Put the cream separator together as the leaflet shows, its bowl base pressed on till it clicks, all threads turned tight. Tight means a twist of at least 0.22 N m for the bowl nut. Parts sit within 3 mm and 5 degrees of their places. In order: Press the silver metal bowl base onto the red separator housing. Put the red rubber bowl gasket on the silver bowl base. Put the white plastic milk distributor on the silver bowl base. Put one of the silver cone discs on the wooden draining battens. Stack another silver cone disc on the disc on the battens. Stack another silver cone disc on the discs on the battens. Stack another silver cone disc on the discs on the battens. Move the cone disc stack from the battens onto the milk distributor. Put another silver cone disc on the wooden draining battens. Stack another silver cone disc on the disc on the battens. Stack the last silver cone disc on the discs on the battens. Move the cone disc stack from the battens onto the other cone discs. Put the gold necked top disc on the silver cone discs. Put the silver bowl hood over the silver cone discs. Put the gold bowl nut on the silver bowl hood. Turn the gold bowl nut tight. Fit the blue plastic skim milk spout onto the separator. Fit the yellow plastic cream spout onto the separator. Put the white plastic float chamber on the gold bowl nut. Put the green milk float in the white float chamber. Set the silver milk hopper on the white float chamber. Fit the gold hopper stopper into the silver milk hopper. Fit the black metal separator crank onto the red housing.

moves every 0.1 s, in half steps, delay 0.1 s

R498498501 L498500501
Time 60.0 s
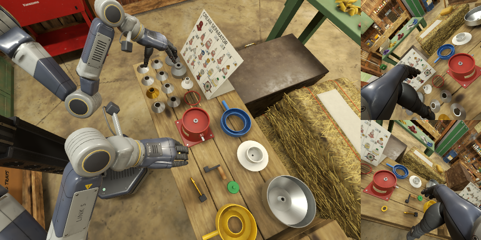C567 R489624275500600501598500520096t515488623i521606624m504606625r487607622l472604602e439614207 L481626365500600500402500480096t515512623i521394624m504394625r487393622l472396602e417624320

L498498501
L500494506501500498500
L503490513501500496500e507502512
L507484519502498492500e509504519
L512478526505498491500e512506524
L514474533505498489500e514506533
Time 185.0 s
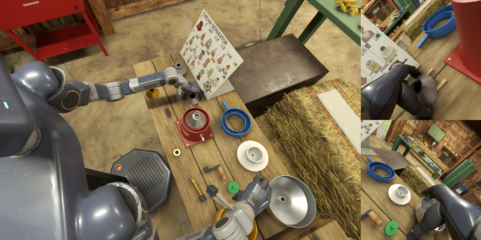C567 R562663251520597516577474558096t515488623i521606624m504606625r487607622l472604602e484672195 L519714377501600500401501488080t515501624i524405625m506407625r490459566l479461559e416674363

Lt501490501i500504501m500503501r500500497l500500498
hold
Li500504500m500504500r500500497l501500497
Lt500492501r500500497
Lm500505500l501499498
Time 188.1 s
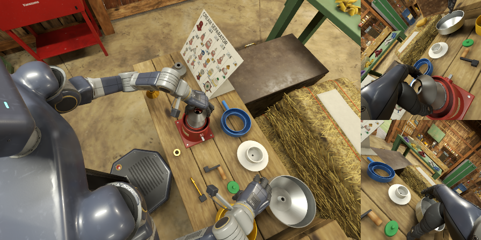C567 R562663251520597516577474558096t515488623i521606624m504606625r487607622l472604602e484672195 L520664328501600500400501505077t515499624i524407626m506407625r490457557l478459553e441658367

L496508502
L494518500
L494524500501500498500e486510501
L496526502
L497528500
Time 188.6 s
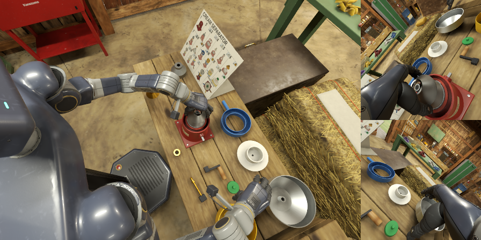C567 R562663251520597516577474558096t515488623i521606624m504606625r487607622l472604602e484672195 L520668328501600501400501505077t515499624i524407626m506407625r490457557l478459553e439660367

L497528500
L497526500
L497522500
L497514500
Lt499492501m501505500
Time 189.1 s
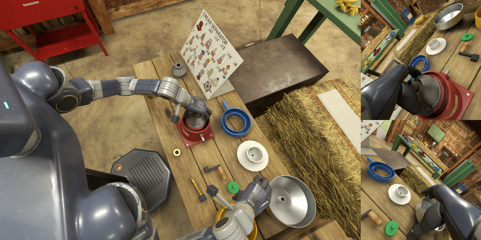C567 R562663251520597516577474558096t515488623i521606624m504606625r487607622l472604602e484672195 L519676328501600501400501505077t515499624i524407626m506407625r490457557l478459553e435664365

hold
hold
hold
Lt500494500i500503500m500503500
Lt500498500i500501500m500501500
Lt500501500i500499500m500499500
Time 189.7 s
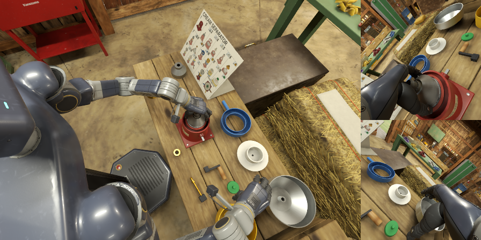C567 R562663251520597516577474558096t515488623i521606624m504606625r487607622l472604602e484672195 L520676328502600501400501505077t514500625i524407626m506407625r490457557l478459553e435664365

Lt500502500i500497500m500498500
Lt500503500i500496500m500497500
Lt500504500m500496500
Li500497500m500495500r500501502l500500502
Lr500502504l500501504
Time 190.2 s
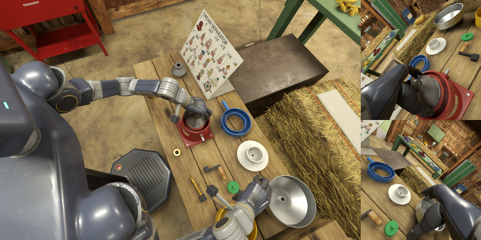C567 R562663251520597516577474558096t515488623i521606624m504606625r487607622l472604602e484672195 L520676328502600501400502505085t514504624i524403626m506404625r490457557l478459553e435664365

L497496500t501501500i500498500r500501504
L497484500r500500504l500500503
L496466502r500499503l500500502
L495442503r500500502
L491424508t500496500i500503500m500504500r500501503l501501502
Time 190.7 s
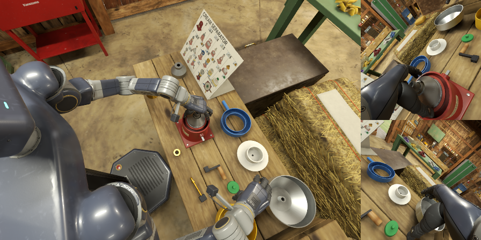C567 R562663251520597516577474558096t515488623i521606624m504606625r487607622l472604602e484672195 L519672328502600501400502505091t515506624i524400626m506401625r490458563l478460557e436663366

L475422523500506500500t500488500i500511500m500512500l501501502e514460527
L454434542500510500500t500488500e489470535
L437466559499510502500t500489500i500510500m500511500
L430502567499510502500t500496500i500503500m500505500
L432530565500512500500t500496500i500504500m500504500
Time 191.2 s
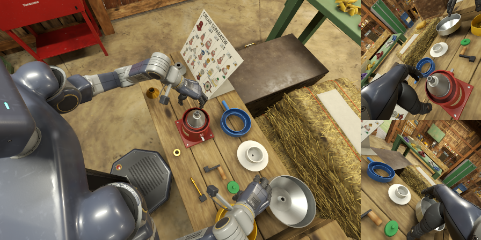C567 R562663251520597516577474558096t515488623i521606624m504606625r487607622l472604602e484672195 L511655337501600500401501511066t515494625i524412626m506413625r490459566l479461560e435656373

L434548562502516501500i500503500
L437554559500516503500
L437556559499514502500t500497500m500503500
L437556559500512500500t499500500m500500499e420538474
L437556559502512501500t500501500m500499500e428532470
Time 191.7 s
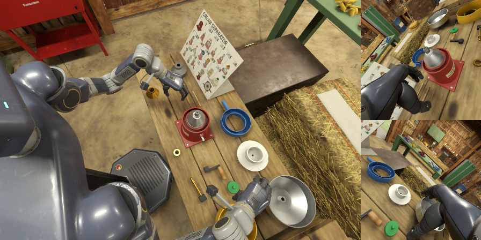C567 R562663251520597516577474558096t515488623i521606624m504606625r487607622l472604602e484672195 L493668354501600500403501524058t515489625i524416626m506417626r490459566l479461560e412669370

L438556560502512501500t500501500m500499500
L440556559502512501500
L438556558500512503500
L437556559500512503500
L437554559500512500500
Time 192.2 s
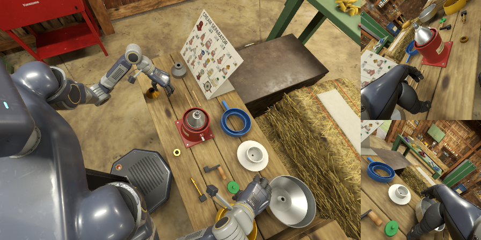C567 R562663251520597516577474558096t515488623i521606624m504606625r487607622l472604602e484672195 L476684371500600500406500535058t515490625i524416626m506417625r490459566l479461560e395678360

L438554558500514500500
L443550554502512501500
L451544548502510501500e479496497
L463532534502508501500
L476520522
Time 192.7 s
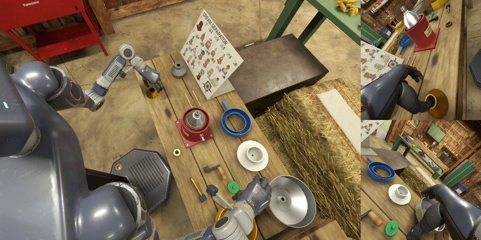C567 R562663251520597516577474558096t515488623i521606624m504606625r487607622l472604602e484672195 L460698386500600500411500545058t515490625i524416626m506417625r490459566l479461560e388679354

L487510510
hold
L498498499500502500500
hold
hold
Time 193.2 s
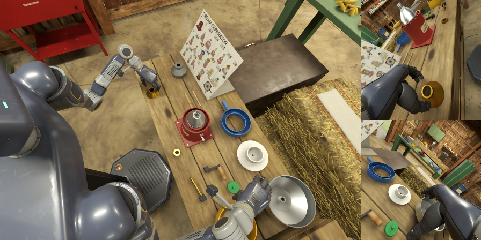C567 R562663251520597516577474558096t515488623i521606624m504606625r487607622l472604602e484672195 L457701389500600500412500547058t515490625i524416626m506417625r490459566l479461560e387679354

L498512499
L498526499
L498530499500498500500
L497526500
L497516500
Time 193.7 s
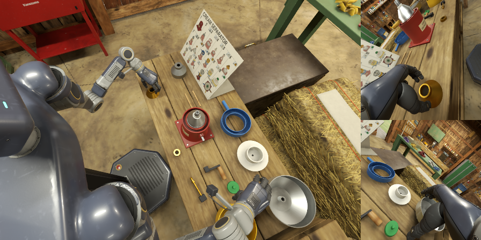C567 R562663251520597515577474558096t515488623i521606624m504606625r487607622l472604602e484672195 L457706389500600500412500547058t515490625i524416626m506417625r490459566l479461560e387680352

hold
hold
Lt500496500i500503500m500504500
Lt500495500i500504500m500505500
Li500504500m500505500
Lt500496500i500505500m500505500
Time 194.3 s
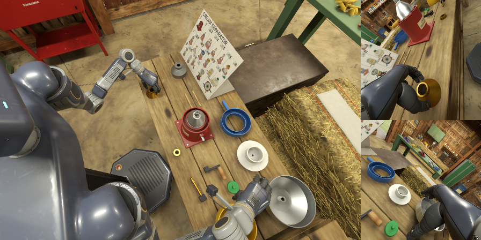C567 R562663251520597515577474558096t515488623i521606624m504606625r487607622l472604602e484672195 L457708389500600500411500546053t515487625i524419626m506420625r490459566l479461560e387681351

Lt500496500i500506500m500505500
Lt500496500i500506500m500505500
Lt500496500i500507500m500505500
Lt500496500i500507500m500505500
Lt500496500i500507500m500505500
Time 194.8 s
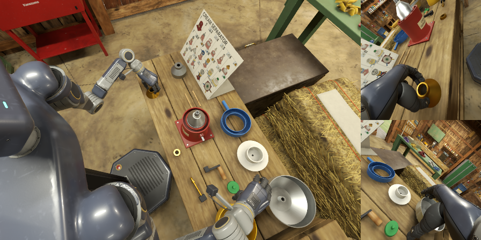C567 R562663251520597515577474558096t515488623i521606624m504606625r487607622l472604602e484672195 L457708389500600500411500546039t515481625i524427626m506427625r490459566l479461560e387681351

Lt500495500i500507500m500505500
Lt500499500i500503500m500501500
Lt500494499i499503499m500502499
Lt501490498i499505498m500503498r500500497l500500498
Lt501488497m500504498l501500497
Lt501488497i499507498m500506498
Lr500500497l501499497
